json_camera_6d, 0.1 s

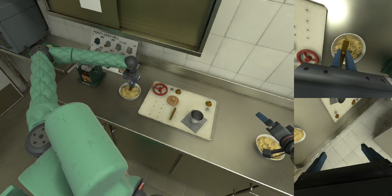R 515 110 688, 9 -37 93, -76 -63 -18, 110. L -107 -88 1163, -4 62 79, -94 -29 18, 15. Base. Camera 999, 5 -62 -79
{"right": {"position": [0.515, 0.110, 0.688], "rotation": [-0.649, 0.684, 0.335, -0.756, -0.631, -0.176], "gripper": 0.110}, "left": {"position": [-0.107, -0.088, 1.163], "rotation": [-0.341, 0.732, -0.589, -0.939, -0.291, 0.182], "gripper": 0.015}, "base": [0.000, 0.000, 0.000]}

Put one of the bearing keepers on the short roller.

{"right": {"position": [0.515, 0.112, 0.689], "rotation": [-0.650, 0.684, 0.331, -0.754, -0.633, -0.174], "gripper": 0.110}, "left": {"position": [-0.163, -0.122, 1.175], "rotation": [-0.346, 0.729, -0.591, -0.937, -0.297, 0.183], "gripper": 0.000}, "base": [0.000, 0.000, 0.000]}
